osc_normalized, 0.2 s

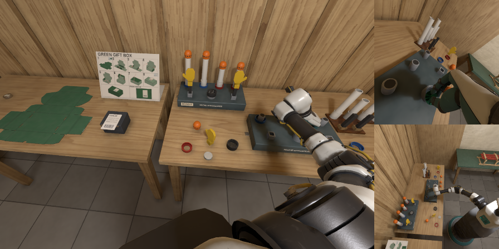R 282 -739 137, -1 -6 -100, -44 -90 6, 3, tips 15 36 124, 23 54 125, 6 56 125, -10 42 56, -22 42 51. Base. Head -25 48. Camera 64 -40 721, 60 -28 -75, -42 -91 0

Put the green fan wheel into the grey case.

[-0.049, -0.058, -0.009, -0.002, 0.002, -0.069, 1.00, 0.000, 0.000, 0.000, 0.000, 0.000, 0.000, 0.000, 0.000, 0.000, 0.000, 0.000, 0.000, 0.000, 0.000, 0.000, 0.000, 0.000, 0.000, 0.000, 0.000]
